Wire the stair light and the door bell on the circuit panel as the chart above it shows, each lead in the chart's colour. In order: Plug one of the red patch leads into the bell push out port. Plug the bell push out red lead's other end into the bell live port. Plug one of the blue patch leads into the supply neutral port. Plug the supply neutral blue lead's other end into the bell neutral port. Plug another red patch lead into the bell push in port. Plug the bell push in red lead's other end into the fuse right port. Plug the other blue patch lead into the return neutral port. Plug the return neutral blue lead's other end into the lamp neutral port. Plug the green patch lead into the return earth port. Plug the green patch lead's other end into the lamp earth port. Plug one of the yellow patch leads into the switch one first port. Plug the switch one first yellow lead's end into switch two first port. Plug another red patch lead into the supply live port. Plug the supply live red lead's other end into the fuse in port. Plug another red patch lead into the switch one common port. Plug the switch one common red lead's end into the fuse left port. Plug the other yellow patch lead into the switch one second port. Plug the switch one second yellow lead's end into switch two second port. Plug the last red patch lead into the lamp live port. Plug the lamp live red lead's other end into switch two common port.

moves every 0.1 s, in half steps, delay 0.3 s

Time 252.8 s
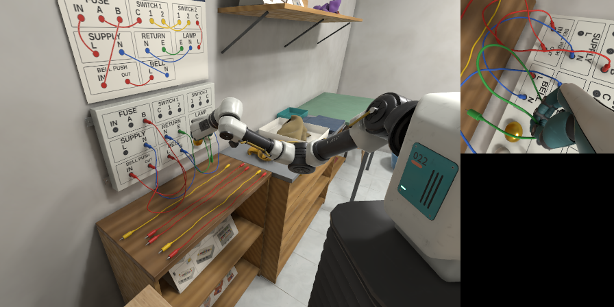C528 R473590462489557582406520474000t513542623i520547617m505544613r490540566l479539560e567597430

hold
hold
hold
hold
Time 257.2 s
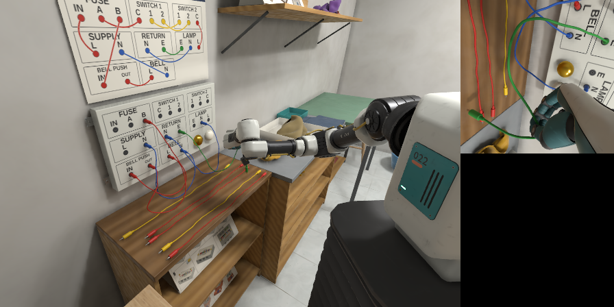C528 R511607473537557574407520531000t513542623i520547617m505544613r490540566l479539560e591590444

R504518517
R501532508500498500500
R493540487500494500500
R488542468500490500500
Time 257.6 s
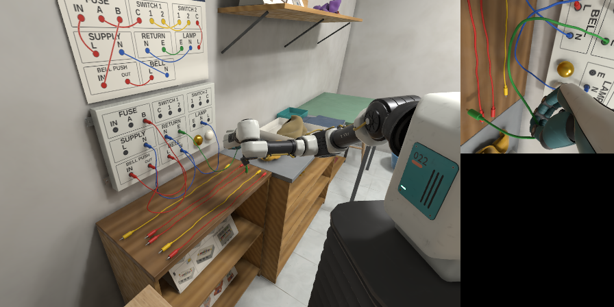C528 R511608474537557574407520531000t513542623i520547617m505544613r490540566l479539560e592589444

R485540458500488500500
R483536454498486502500
R483536454496486504500
R483536454494486503500
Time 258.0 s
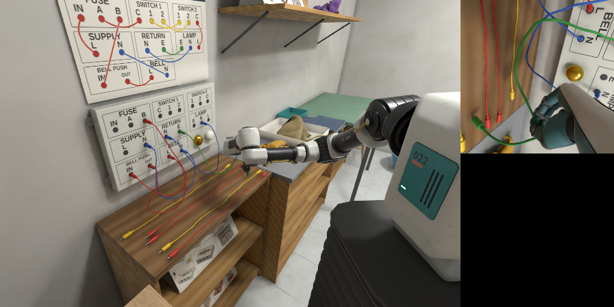C528 R510616473534557575406520528000t513542623i520547617m505544613r490540566l479539560e593596439

R483536454492486503500
R481536453492486503500
R481534455491486505500
R479532455492486503500
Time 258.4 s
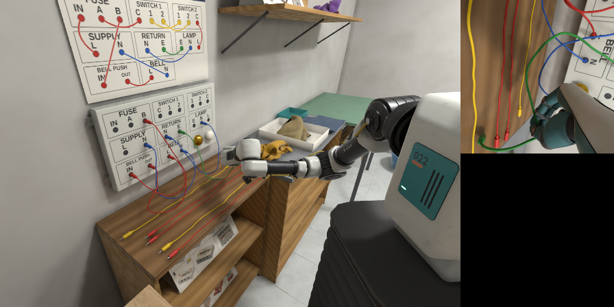C528 R506624464526559576404519518000t513542623i520547617m505544613r490540566l479539560e593606429

R479532453490486503500
R477530453490486503500
R479528455492486503500
R480524461494488503500
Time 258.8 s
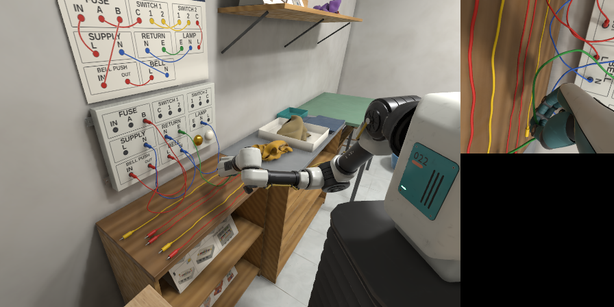C528 R502632455518564574402518508000t513542623i520547617m505544613r490540566l479539560e593612420

R485518470494490501500
R492508483
hold
hold
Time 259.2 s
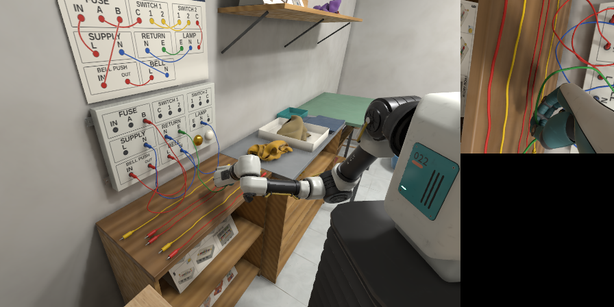C528 R497638446510569572401516498000t513542623i520547617m505544613r490540566l479539560e592616412

hold
Rt502485501i501513505m499511507
hold
Ri501513505
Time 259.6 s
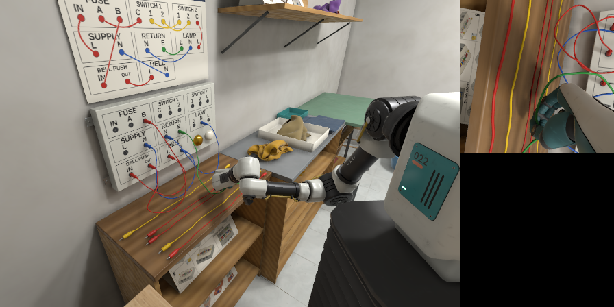C528 R496640444508570571401516495000t513542623i520547617m505544613r490540566l479539560e592617410

Ri501510504m499512506
Ri500507503m500513506
Ri500506502
hold
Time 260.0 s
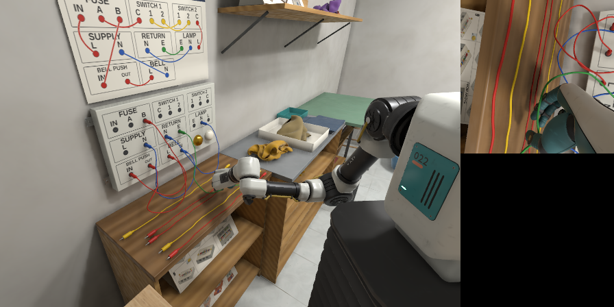C528 R496639444508570571401516495015t515528624i521560623m504555620r490540566l479539560e592617411

hold
hold
R489490493
R482480486
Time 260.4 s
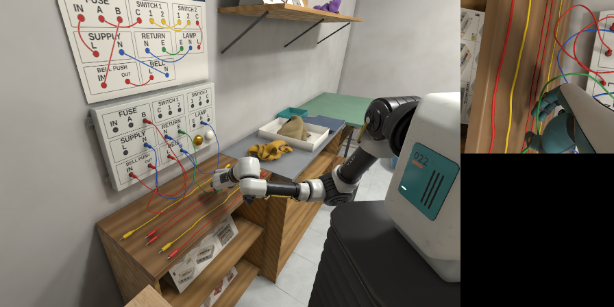C528 R496639444508570571401516495026t515527624i521567625m504567626r490540566l479539560e592617411

R482468480
R490460479
R502454486
R513452493
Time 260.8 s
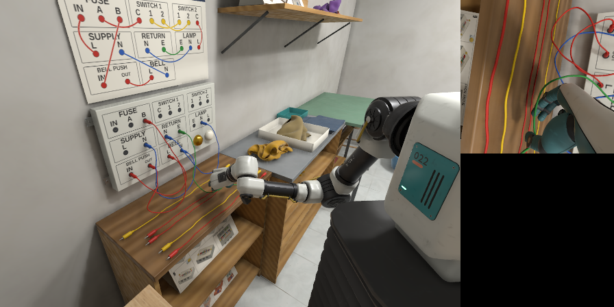C528 R493637443508570571401516495026t515527624i521567625m504567626r490540566l479539560e590618409

R518454500
R512470499
hold
hold
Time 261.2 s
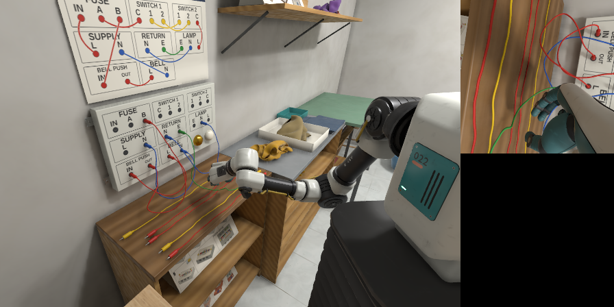C528 R494629441508570571401516495026t515527624i521567625m504567626r490540566l479539560e587617408

hold
hold
hold
hold
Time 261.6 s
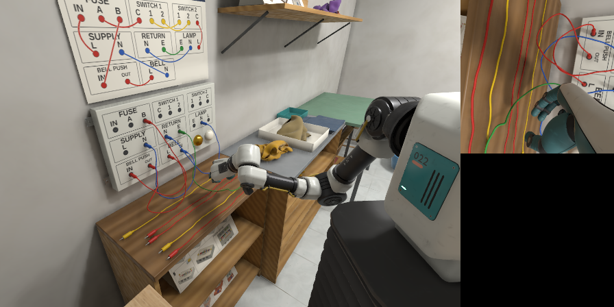C528 R495626441508570571401516495026t515527624i521567625m504567626r490540566l479539560e587617410

hold
hold
hold
R515502512500508504500t500493500i498509499m500488490
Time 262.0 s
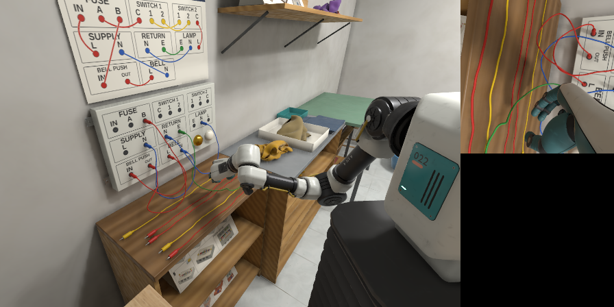C528 R495626441508570571401516495026t515527624i521567625m504567626r490540566l479539560e587617410

R529508528497518508500t501491495i495511485m501475460
R539512541497524510500t501491486i495509482m502479451
R543512545497526510500t500494484i497503486
R545514546497528512500t500497488i500495495
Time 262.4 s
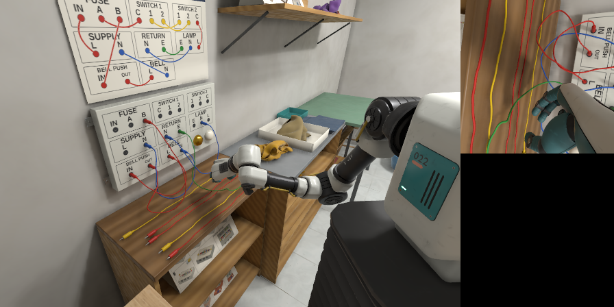C528 R497627443509571570401515499027t515524624i520572624m504559620r490540566l479539560e588616411

R543514545495530511500t501511494i501489499
R543514545495530511500t501511498i501489500
R543514547497530510500t500504498i500499499m500500499
R543518547497530512500t500506497i501496497m500500497r500500498l500501498
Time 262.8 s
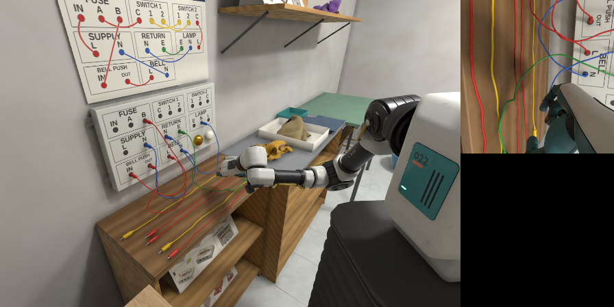C528 R506631452517574565402507517026t516517608i516573608m506543575r490540566l479539560e597611422

R540518549497530512500t500503500i500498500m500501500r500499500l500501500
R535518546497528510500t500499500i501494499m500500499r500500499l500500499
R526516537497524508500t501505498i502488496m500500498r500501498l500500498
R514508522497514506500t500499500i500500501m500500501r500500501l500499501
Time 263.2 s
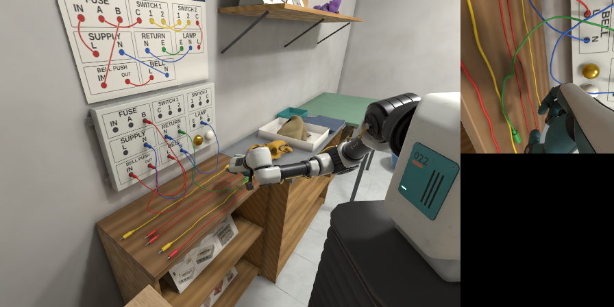C528 R516635463524578558408499539010t517529605i518565606m506543573r490540565l479540559e606598436

R503502506500506502500t501507499i501497500m500500499r500500499l501500500
Rt500499502i499507503m500500502r500500502l500500502
Rr500500501
R500496498t500497501l500500501
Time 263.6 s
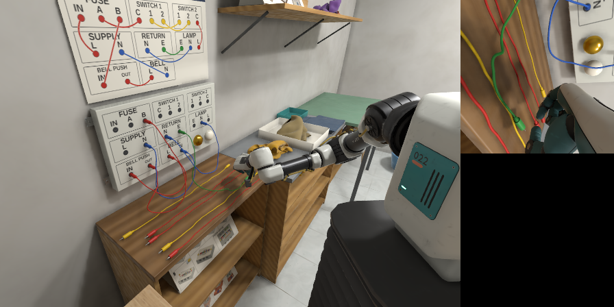C528 R519638468527580554413497549006t517530605i519560606m506543573r490540565l478539558e607594440

hold
hold
hold
hold
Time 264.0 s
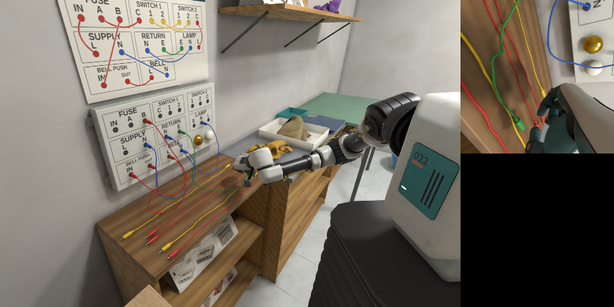C528 R519638468528580554413497550009t517530606i518564607m506543574r490540566l478539560e607594440

R498498498
hold
R498498498
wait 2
R500508500507502495500
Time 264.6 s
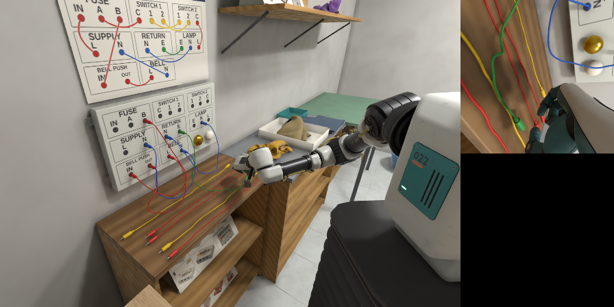C528 R519638468528580554413497550010t518530606i518565608m506543574r490540566l479539560e607594440

R500520500514504488500
R502528500518504484500
R502528502520504484500
R505526507518504486500
R505520507515504490500
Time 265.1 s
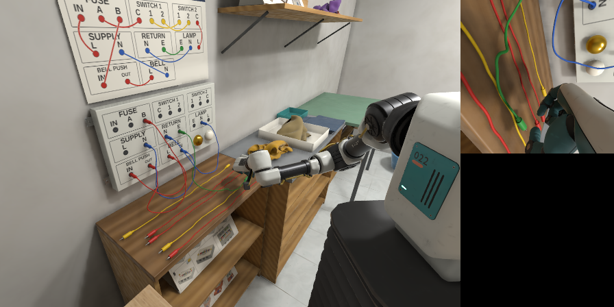C528 R519641469533575558414498551010t518530606i518565608m506543574r490540566l479539560e604604430

R501514506
R497510506
R491504507
R487500509
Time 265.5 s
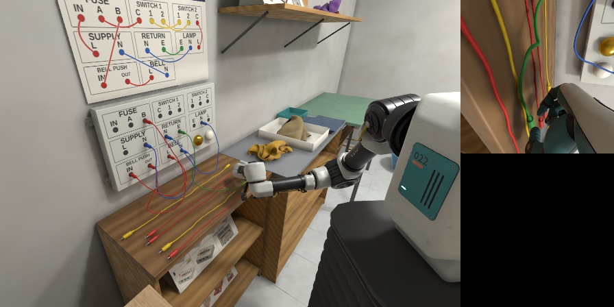C528 R520646470541565564415500553010t518530606i518565608m506543574r490540566l479539560e601611422

R485498510
R485498510
R483498510
R485496508
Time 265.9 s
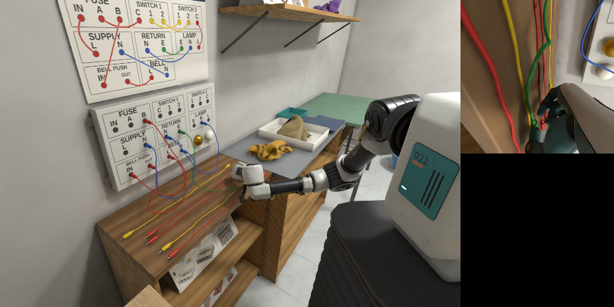C528 R519647472541564565415500553010t518530606i518565608m506543574r490540566l479539560e599611422

R491498505
hold
hold
hold
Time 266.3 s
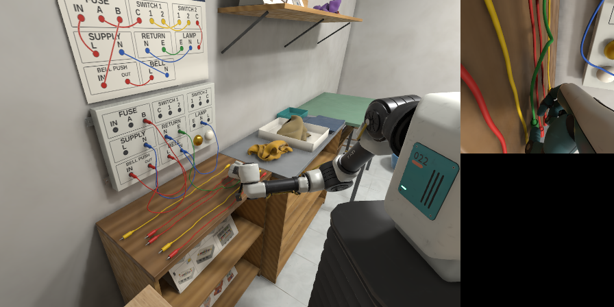C528 R516647474541565565415500553010t517530606i518565608m506543574r490540566l479539560e596611422

hold
hold
R502496500
hold
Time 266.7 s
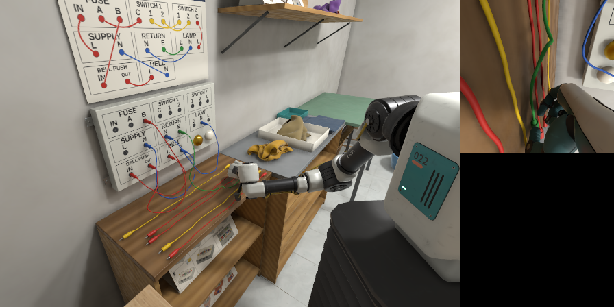C528 R515647475541565565415500553010t518530606i518565608m506543574r490540566l479539560e595611422

hold
hold
R506498497504500502500
R513500495505500505500
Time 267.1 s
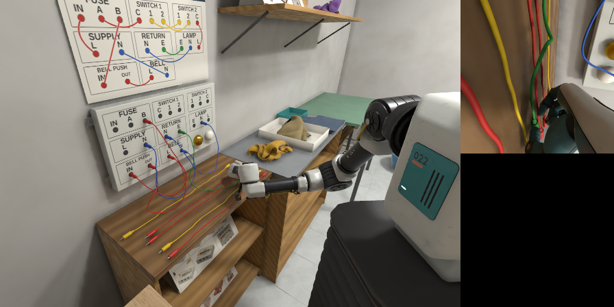C528 R515647475541565565415500553010t518530606i518565608m506543574r490540566l479539560e596611422

R511502495504500504500
R506502497
R500502498
hold
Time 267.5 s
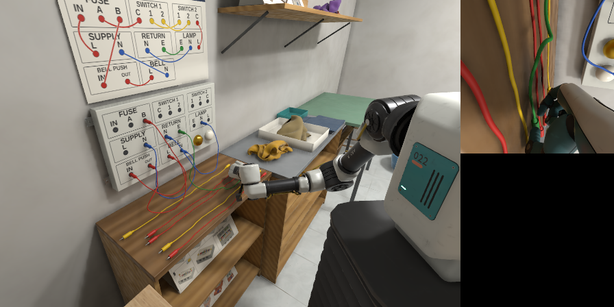C528 R516648475540564566415498553010t518530606i518565608m506543574r490540566l479539560e597611422

R500500498
hold
hold
Rt501504501i500495500
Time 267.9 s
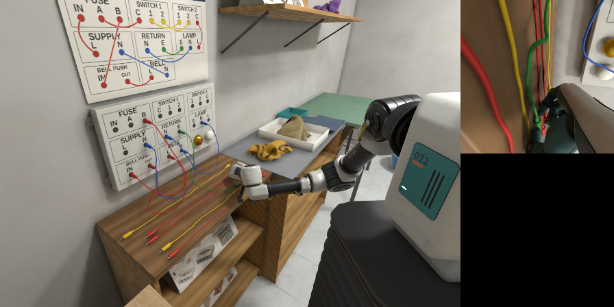C528 R517648474539564566415496553009t517530606i518565608m506543574r490540566l479539560e598611422

hold
hold
Rt501503500i500495500
hold
Rt501498500i500495500
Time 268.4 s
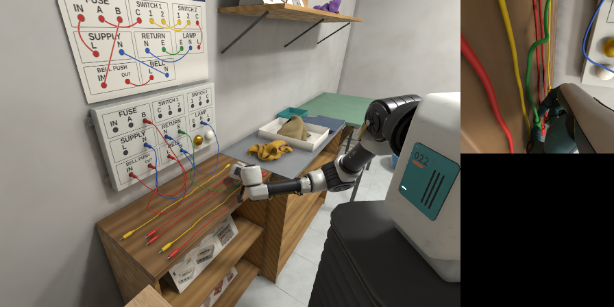C528 R517648474539564566415496553006t516532606i518562608m506543574r490540566l479539560e598611422

Rt501499499i500499499
Rt501502498i501496498m500500499r500500499l500500499
Rt501506498i501494497m500500497r500500497l501500497
Rt501506498
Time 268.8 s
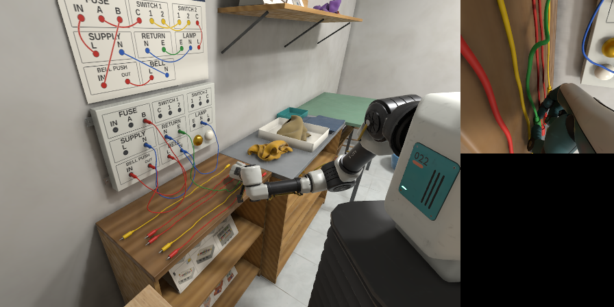C528 R517648474539564566415496553003t517533606i518558608m506543574r490540566l479539560e598611422

R502490498m500500497r500500497
R502474498t501506498i501494497m500500497r500500497l501500497
R500448498t501505498m500500497
R496426496500498500500t501503499i501496499m500500497r500500497
